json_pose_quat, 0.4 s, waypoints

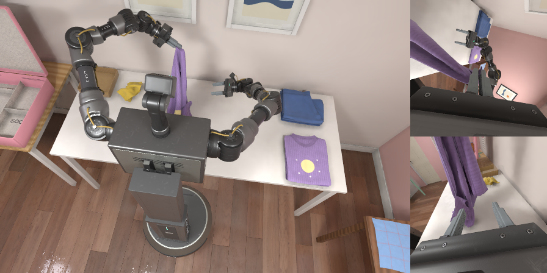R 626 -159 1083, 1 94 -34, 100 0 0, 60. L 608 42 1401, -3 -82 -57, 6 -58 82, 4. Base. Camera -412 -193 2344, 48 3 -88, 13 -99 4
{"right": {"position": [0.626, -0.159, 1.083], "rotation": [0.403, -0.580, -0.579, -0.407], "gripper": 0.060}, "left": {"position": [0.608, 0.042, 1.401], "rotation": [0.461, 0.887, 0.019, -0.028], "gripper": 0.004}, "base": [0.000, 0.000, 0.000]}

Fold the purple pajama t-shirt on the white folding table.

{"left": {"rotation": [0.461, 0.887, 0.018, -0.028], "gripper": 0.000}, "base": [0.000, 0.000, 0.001]}
